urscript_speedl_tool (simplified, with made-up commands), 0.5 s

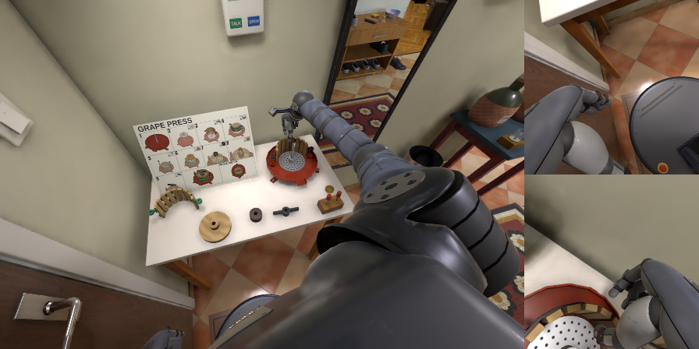R 96 619 675, 4 99 -15, -23 16 96, 26, tips 15 18 124, 15 76 126, 7 44 74, -10 40 65, -21 39 60. L -216 683 -58, 37 87 -32, 45 -47 -76, 96, tips 15 12 123, 21 -106 124, 4 -106 125, -13 -107 122, -28 -104 102. Base. Head -39 53. Camera 743, -2 80 60, 100 2 0

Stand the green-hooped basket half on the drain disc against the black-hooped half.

right: speedl(in_tool([0.013, -0.097, -0.198, 0.01, 0.00, -0.01]), a=5)
right: rq_move(185)
right: set_thumb([0.000, 0.000, 0.000])
right: set_index([0.000, 0.000, 0.000])
right: set_middle([0.000, 0.000, 0.000])
right: set_ring([0.000, 0.000, 0.000])
right: set_little([0.000, 0.000, 0.000])
left: speedl(in_tool([0.000, 0.000, 0.000, 0.00, 0.00, 0.00]), a=5)
left: rq_move(0)
left: set_thumb([0.000, 0.000, 0.000])
left: set_index([0.000, 0.000, 0.000])
left: set_middle([0.000, 0.000, 0.000])
left: set_ring([0.000, 0.000, 0.000])
left: set_little([0.000, 0.000, 0.000])
set_base([0.000, 0.000, 0.000])
set_head([0.00, 0.00])
